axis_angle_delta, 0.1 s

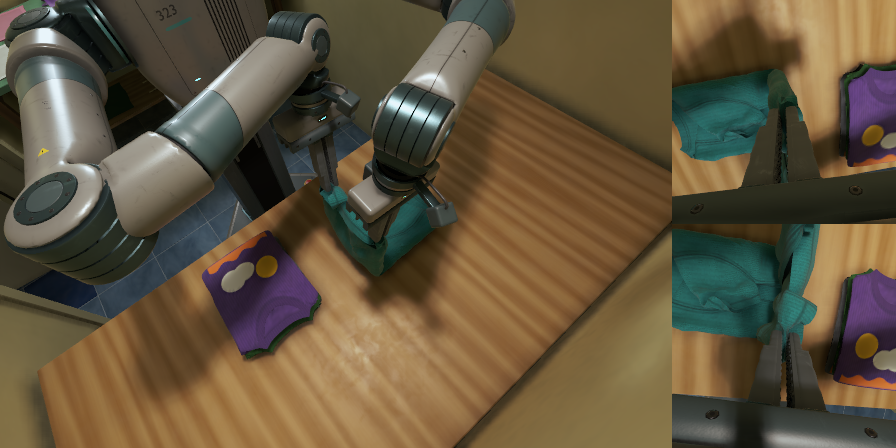R 469 -2 1021, 17 -10 -98, -4 -99 10, 6. L 614 -8 1022, -11 -8 -99, -3 -100 9, 7. Base. Camera 804 -192 1540, -43 23 -87, 64 76 -11

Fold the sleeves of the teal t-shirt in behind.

right position: 0.1 1.7 -0.9; rotation: -1.00 0.01 -0.08 1.3; gripper: 0.4
left position: 0.0 1.7 -0.9; rotation: -1.00 0.06 -0.03 1.7; gripper: 0.8
base: 0.0 0.0 0.0
